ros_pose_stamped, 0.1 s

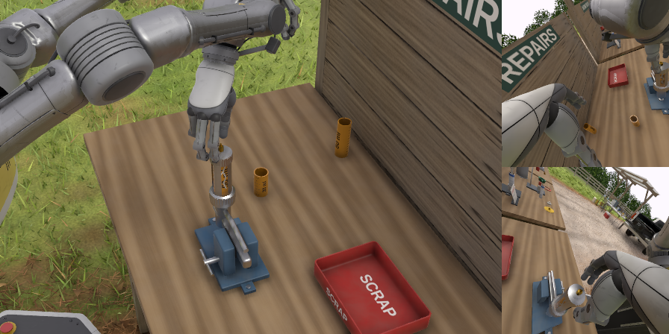R 525 84 259, 0 0 -100, -29 -96 0, 54, tips 13 16 134, 26 85 135, 6 86 135, -11 44 71. L 595 366 350, 0 0 -100, -85 52 0, 104, tips 9 10 133, 26 -112 135, 6 -113 135, -11 -44 71. Base. Camera 639 -883 1036, -4 76 -65, 100 6 0
right_pose: {position: {x: 0.5254, y: 0.0838, z: 0.2586}, orientation: {x: 0.990, y: -0.144, z: 0.000, w: 0.001}}
right_gripper: {position: 0.0535}
right_thumb: {thumb_x: 0.0129, thumb_y: 0.0158, thumb_z: 0.1340}
right_index: {index_x: 0.0256, index_y: 0.0853, index_z: 0.1354}
right_middle: {middle_x: 0.0064, middle_y: 0.0858, middle_z: 0.1353}
right_ring: {ring_x: -0.0105, ring_y: 0.0436, ring_z: 0.0715}
left_pose: {position: {x: 0.5947, y: 0.3659, z: 0.3505}, orientation: {x: 0.488, y: -0.873, z: 0.003, w: 0.000}}
left_gripper: {position: 0.1037}
left_thumb: {thumb_x: 0.0087, thumb_y: 0.0101, thumb_z: 0.1330}
left_index: {index_x: 0.0259, index_y: -0.1124, index_z: 0.1349}
left_middle: {middle_x: 0.0065, middle_y: -0.1126, middle_z: 0.1353}
left_ring: {ring_x: -0.0105, ring_y: -0.0437, ring_z: 0.0714}
base: {forward: 0.0000, left: 0.0000, turn_left: 0.000}

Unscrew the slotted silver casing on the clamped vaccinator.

right_pose: {position: {x: 0.5270, y: 0.0830, z: 0.2386}, orientation: {x: 0.990, y: -0.144, z: 0.000, w: 0.001}}
right_gripper: {position: 0.0445}
right_thumb: {thumb_x: 0.0139, thumb_y: 0.0208, thumb_z: 0.1339}
right_index: {index_x: 0.0256, index_y: 0.0803, index_z: 0.1354}
right_middle: {middle_x: 0.0064, middle_y: 0.0808, middle_z: 0.1354}
right_ring: {ring_x: -0.0105, ring_y: 0.0430, ring_z: 0.0709}
left_pose: {position: {x: 0.5951, y: 0.3658, z: 0.3503}, orientation: {x: 0.488, y: -0.873, z: 0.003, w: 0.001}}
left_thumb: {thumb_x: 0.0088, thumb_y: 0.0099, thumb_z: 0.1331}
left_ring: {ring_x: -0.0105, ring_y: -0.0439, ring_z: 0.0718}
base: {forward: -0.0001, left: 0.0001, turn_left: 0.000}
